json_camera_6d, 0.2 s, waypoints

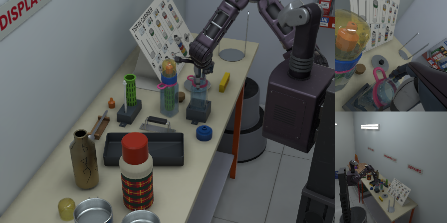R 117 -113 1854, 1 81 59, 20 -58 79, 66, tips 14 0 105, 20 79 106, 5 78 105, -9 36 47, -19 35 44. Base. Camera 2030, -1 -80 -60
{"arm": {"position": [0.117, -0.113, 1.854], "rotation": [-0.979, -0.114, 0.167, 0.202, -0.577, 0.791], "gripper": 0.066, "thumb": [0.014, 0.000, 0.105], "index": [0.020, 0.079, 0.106], "middle": [0.005, 0.078, 0.105], "ring": [-0.009, 0.036, 0.047], "little": [-0.019, 0.035, 0.044]}, "base": [0.000, 0.000, 0.000]}

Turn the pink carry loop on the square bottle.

{"arm": {"position": [0.117, -0.123, 1.847], "rotation": [-0.988, -0.085, 0.129, 0.154, -0.581, 0.799], "gripper": 0.071, "thumb": [0.013, -0.002, 0.105], "index": [0.020, 0.081, 0.106], "middle": [0.005, 0.080, 0.105], "ring": [-0.009, 0.034, 0.055], "little": [-0.017, 0.033, 0.049]}, "base": [0.000, 0.000, 0.000]}
